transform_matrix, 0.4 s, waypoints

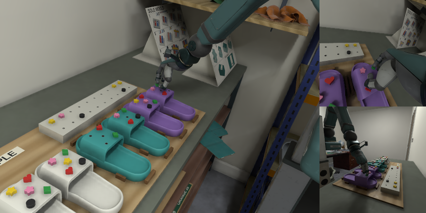R -96 -610 84, 27 -15 -95, -65 -76 -6, 14, tips 17 26 106, 17 67 108, 7 44 74. Base. Camera 680 -155 518, -76 -42 -50, -56 81 16
matrix: 0.713 -0.648 0.268 -0.096 -0.634 -0.759 -0.147 -0.610 0.299 -0.065 -0.952 0.084; gripper: 0.014; thumb: 0.017 0.026 0.106; index: 0.017 0.067 0.108; middle: 0.007 0.044 0.074
base: 0.000 0.000 0.000

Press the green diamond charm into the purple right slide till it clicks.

matrix: 0.711 -0.638 0.296 -0.095 -0.656 -0.753 -0.047 -0.609 0.253 -0.161 -0.954 0.055; thumb: 0.017 0.027 0.106
